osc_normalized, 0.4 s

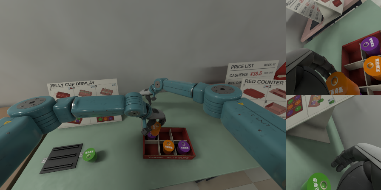R 647 -65 894, 0 0 -100, 64 77 0, 75, tips 15 2 125, 21 92 126, 4 92 126. L 415 -97 949, -1 1 -100, -42 91 1, 47, tips 15 -16 124, 22 -78 125, 4 -78 125. Base. Camera 149 -8 1384, 77 -7 -64, -9 -100 0

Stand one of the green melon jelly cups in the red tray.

[0.000, 0.000, 0.000, 0.000, 0.000, 0.000, -0.58, 0.000, 0.000, 0.000, 0.000, 0.000, 0.000, 0.000, 0.000, 0.000, 0.005, -0.342, -0.150, 0.000, 0.000, 0.000, 0.32, 0.000, 0.000, 0.000, 0.000, 0.000, 0.000, 0.000, 0.000, 0.000, 0.000, 0.000, 0.000]
